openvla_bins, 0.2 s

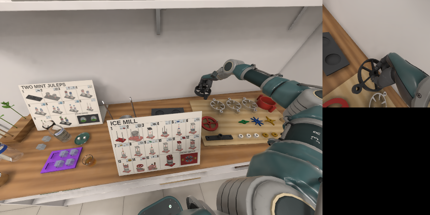R 283 -121 724, -4 71 71, -48 -63 61, 8, tips 15 32 124, 16 64 125, 7 45 62, -10 43 56, -22 42 51. Base. Head -23 46. Camera 630, 0 -69 -72

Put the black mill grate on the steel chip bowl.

103 113 105 128 140 140 0 128 128 128 128 128 128 128 128 128 128 128 128 128 128 128 128 128 128 128 128
